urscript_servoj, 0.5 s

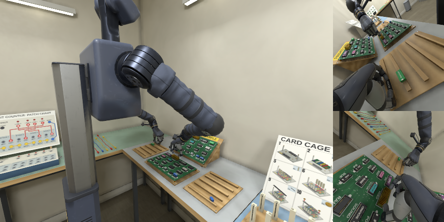R joints 50 18 -89 76 81 -40 -43, 444 44 42, 0 0 -100, -1 100 0, 27, tips 15 17 111, 16 76 111, 7 43 71, -10 41 63, -21 40 57. L joints 43 41 -66 42 115 -65 -111, 500 345 5, 0 -1 -100, -2 100 -1, 15, tips 17 -24 107, 17 -66 108, 6 -43 74, -10 -40 66, -21 -39 59. Torso joints 861. Base. Camera -169 -650 506, 60 78 -18, 79 -61 0
servoj([0.8779, 0.3202, -1.5565, 1.3188, 1.4146, -0.6920, -0.7541]) # right
rq_move(183) # right
set_thumb([0.015, 0.017, 0.111]) # right
set_index([0.016, 0.076, 0.111]) # right
set_middle([0.007, 0.043, 0.071]) # right
set_ring([-0.010, 0.041, 0.063]) # right
set_little([-0.021, 0.040, 0.057]) # right
servoj([0.7434, 0.7098, -1.1579, 0.7340, 2.0041, -1.1395, -1.9331]) # left
rq_move(214) # left
set_thumb([0.017, -0.024, 0.107]) # left
set_index([0.017, -0.066, 0.108]) # left
set_middle([0.006, -0.043, 0.074]) # left
set_ring([-0.010, -0.040, 0.066]) # left
set_little([-0.021, -0.039, 0.059]) # left
set_torso([0.861])
set_base([0.000, 0.000, 0.0000])

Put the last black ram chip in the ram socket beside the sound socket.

servoj([0.8739, 0.3185, -1.5546, 1.3085, 1.4224, -0.6911, -0.7682]) # right
rq_move(192) # right
set_thumb([0.016, 0.019, 0.106]) # right
set_index([0.016, 0.074, 0.107]) # right
set_middle([0.007, 0.044, 0.074]) # right
set_ring([-0.010, 0.040, 0.066]) # right
set_little([-0.021, 0.039, 0.060]) # right
servoj([0.7439, 0.7063, -1.1580, 0.7265, 2.0038, -1.1405, -1.9371]) # left
rq_move(255) # left
set_thumb([0.017, -0.029, 0.105]) # left
set_index([0.017, -0.062, 0.107]) # left
set_middle([0.006, -0.044, 0.069]) # left
set_ring([-0.010, -0.040, 0.061]) # left
set_little([-0.021, -0.039, 0.055]) # left
set_base([0.000, 0.000, -0.0004])
